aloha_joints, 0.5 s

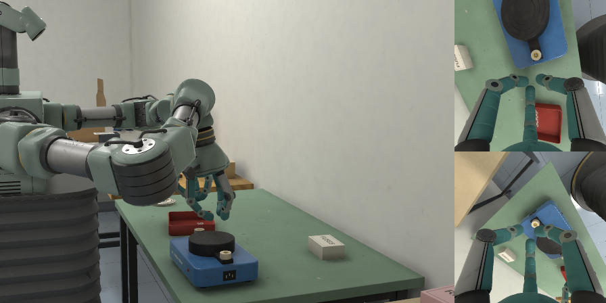R joints 83 58 -64 124 -144 133 80, 444 -296 170, 21 -4 -98, -38 92 -12, 20, tips 0 -21 145, 14 8 144, -14 8 144. L joints 88 20 -80 110 -128 97 -106, 469 -34 142, 17 -30 -94, -96 -26 -9, 12, tips 0 19 144, 10 -6 142, -10 -6 142. Torso joints 301. Base. Camera 114 -1424 489, 29 94 -16, 96 -30 0
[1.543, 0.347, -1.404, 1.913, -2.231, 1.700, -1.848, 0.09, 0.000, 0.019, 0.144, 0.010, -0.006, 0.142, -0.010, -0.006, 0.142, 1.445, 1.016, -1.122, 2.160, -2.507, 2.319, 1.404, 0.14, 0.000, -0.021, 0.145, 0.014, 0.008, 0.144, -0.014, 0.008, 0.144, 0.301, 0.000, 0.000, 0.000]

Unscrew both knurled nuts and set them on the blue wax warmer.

[1.644, 0.089, -1.557, 1.613, -2.121, 1.848, -2.073, 0.22, 0.000, 0.024, 0.147, 0.020, -0.012, 0.147, -0.020, -0.012, 0.147, 1.381, 0.882, -1.175, 1.940, -2.492, 2.323, 2.037, 0.22, 0.000, -0.023, 0.147, 0.020, 0.012, 0.147, -0.020, 0.012, 0.147, 0.301, 0.000, 0.000, 0.000]
